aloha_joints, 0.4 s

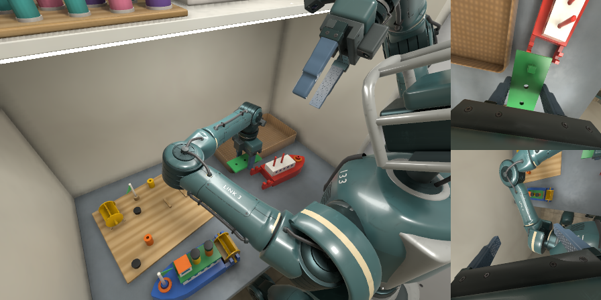R joints 144 -1 -67 70 -39 86 -98, 196 159 543, -5 54 -84, 24 -81 -53, 110. L joints 103 25 -100 99 101 -85 -18, 442 63 130, 0 1 -100, -100 1 0, 58. Torso joints 379. Base. Camera 18 450 710, 60 -42 -68, -56 -83 2
[1.794, 0.430, -1.739, 1.723, 1.760, -1.476, -0.316, 0.52, 2.514, -0.009, -1.166, 1.230, -0.687, 1.501, -1.710, 1.00, 0.379, 0.000, 0.000, 0.000]

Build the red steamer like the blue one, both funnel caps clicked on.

[1.828, 0.102, -1.656, 1.566, 1.826, -1.516, -0.207, 0.46, 2.514, -0.008, -1.166, 1.230, -0.687, 1.501, -1.710, 1.00, 0.379, 0.000, 0.000, 0.000]
